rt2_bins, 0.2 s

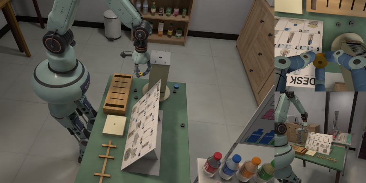R 422 -30 300, 1 -1 -100, 41 91 -1, 20, tips 0 -18 146, 15 9 146, -16 9 146. Base. Camera 510 -884 1041, -8 69 -72, 99 14 3

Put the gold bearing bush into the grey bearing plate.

0 147 162 146 128 128 143 246 128 128 128 128 128 128 128 128 128 128 128 128
